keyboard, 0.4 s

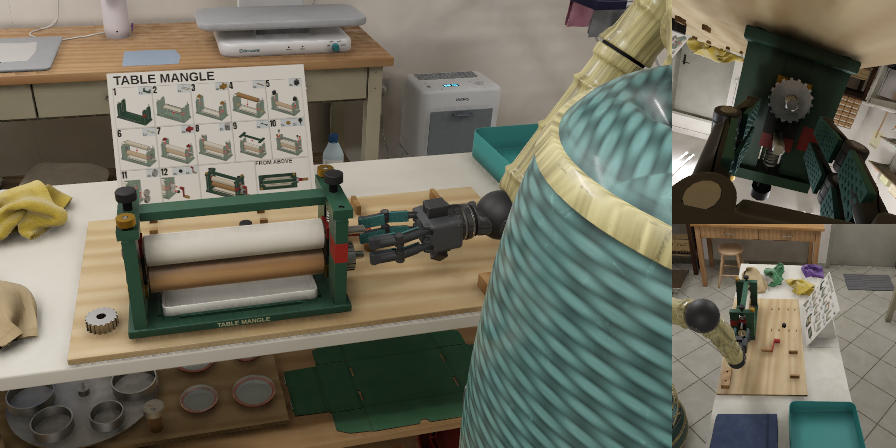R 76 596 1016, -97 10 -22, 22 0 -97, 58. Base. Camera 706, 1 49 87, 100 -2 0

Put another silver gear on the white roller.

> a13 r67 s3 i1 l10
